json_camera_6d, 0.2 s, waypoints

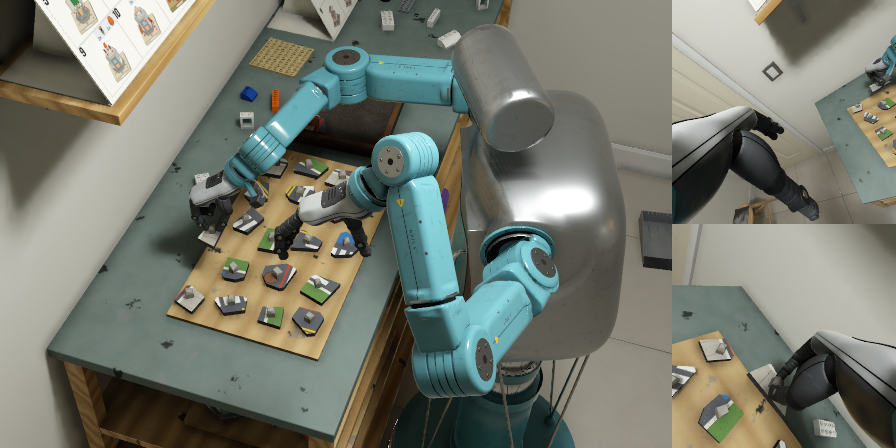R -247 3 1921, -2 69 72, -100 -6 3, 3, tips 15 34 124, 16 60 125, 6 44 72. L -16 35 1406, -1 69 72, 100 4 -2, 96, tips 15 12 123, 21 -106 124, 4 -106 125. Base. Camera 1509, 2 -70 -72
{"right": {"position": [-0.247, 0.003, 1.921], "rotation": [-0.069, 0.717, -0.693, -0.997, -0.065, 0.032], "gripper": 0.003, "thumb": [0.015, 0.034, 0.124], "index": [0.016, 0.060, 0.125], "middle": [0.006, 0.044, 0.072]}, "left": {"position": [-0.016, 0.035, 1.406], "rotation": [0.042, -0.719, 0.693, 0.999, 0.040, -0.019], "gripper": 0.096, "thumb": [0.015, 0.012, 0.123], "index": [0.021, -0.106, 0.124], "middle": [0.004, -0.106, 0.125]}, "base": [0.000, 0.000, 0.000]}

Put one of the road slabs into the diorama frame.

{"right": {"position": [-0.246, 0.002, 1.922], "rotation": [-0.069, 0.715, -0.695, -0.997, -0.066, 0.031], "gripper": 0.001, "thumb": [0.015, 0.034, 0.124], "index": [0.016, 0.059, 0.125], "middle": [0.006, 0.044, 0.072]}, "left": {"position": [-0.015, 0.033, 1.407], "rotation": [0.042, -0.717, 0.696, 0.999, 0.041, -0.018], "gripper": 0.096, "thumb": [0.015, 0.012, 0.123], "index": [0.021, -0.106, 0.124], "middle": [0.004, -0.106, 0.125]}, "base": [-0.016, -0.040, 0.043]}
